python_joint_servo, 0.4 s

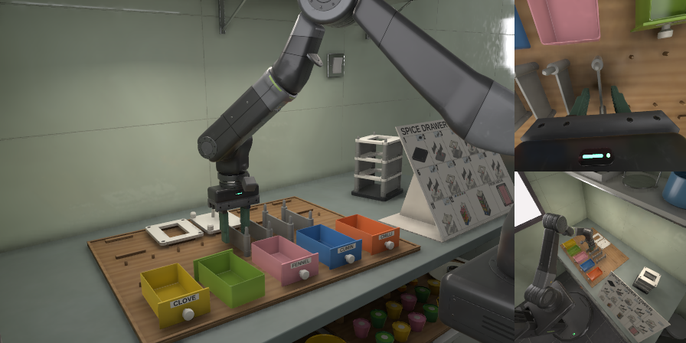R joints -27 60 69 0 50 32, 620 215 39, 0 0 -100, 9 100 0, 40. Torso joints 515. Base. Camera -141 702 410, 78 -57 -24, -59 -80 -3
arm.servo_j([-0.474, 1.054, 1.206, 0.006, 0.881, 0.556])
arm.gripper.move(0.040)
torso.move(0.515)
base.move(0.000, 0.000, 0.000)

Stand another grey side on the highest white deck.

arm.gripper.move(0.000)
